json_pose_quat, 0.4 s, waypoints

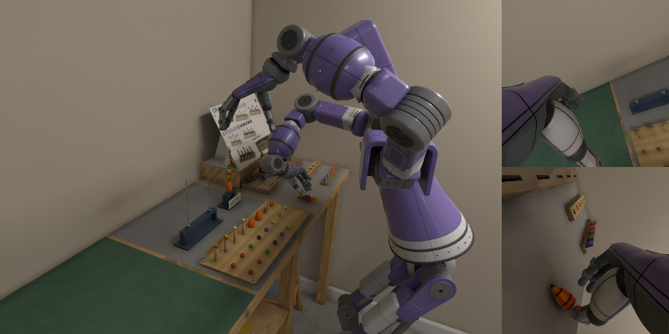R 306 -247 44, -61 2 -79, -25 -95 17, 29, tips 15 24 125, 24 70 125, 6 68 126, -10 40 66. L 434 299 463, 0 0 -100, -100 0 0, 96, tips 15 12 123, 21 -106 124, 4 -106 125, -13 -107 122. Base. Camera 249 1140 711, 19 -90 -38, -98 -22 3
{"right": {"position": [0.306, -0.247, 0.044], "rotation": [0.041, 0.936, -0.147, -0.319], "gripper": 0.029, "thumb": [0.015, 0.024, 0.125], "index": [0.024, 0.070, 0.125], "middle": [0.006, 0.068, 0.126], "ring": [-0.010, 0.040, 0.066]}, "left": {"position": [0.434, 0.299, 0.463], "rotation": [0.000, -0.707, 0.707, -0.001], "gripper": 0.096, "thumb": [0.015, 0.012, 0.123], "index": [0.021, -0.106, 0.124], "middle": [0.004, -0.106, 0.125], "ring": [-0.013, -0.107, 0.122]}, "base": [0.000, 0.000, 0.000]}

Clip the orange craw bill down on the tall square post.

{"right": {"position": [0.306, -0.247, 0.020], "rotation": [0.042, 0.937, -0.147, -0.314], "gripper": 0.016, "thumb": [0.015, 0.030, 0.124], "index": [0.024, 0.062, 0.125], "middle": [0.006, 0.059, 0.125]}, "left": {"position": [0.433, 0.299, 0.463]}}
